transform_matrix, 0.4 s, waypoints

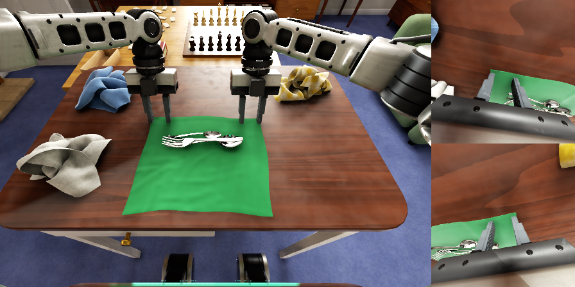R 471 -92 816, -34 0 -94, 0 -100 0, 36. L 474 150 816, -34 0 -94, 1 -100 0, 36. Base. Head 0 54. Camera 112 0 1201, 58 0 -81, 0 -100 0
right matrix: 0.941 0.004 -0.338 0.471 0.004 -1.000 -0.002 -0.092 -0.338 0.000 -0.941 0.816; gripper: 0.036
left matrix: 0.941 0.006 -0.339 0.474 0.006 -1.000 0.000 0.150 -0.339 -0.002 -0.941 0.816; gripper: 0.036
base: 0.000 0.000 0.000
head: 0.000 0.950

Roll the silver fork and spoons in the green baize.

right matrix: 0.940 0.004 -0.342 0.471 0.004 -1.000 -0.001 -0.086 -0.342 0.000 -0.940 0.815; gripper: 0.022
left matrix: 0.938 0.005 -0.346 0.474 0.005 -1.000 0.000 0.144 -0.346 -0.001 -0.938 0.814; gripper: 0.022
head: 0.002 0.952
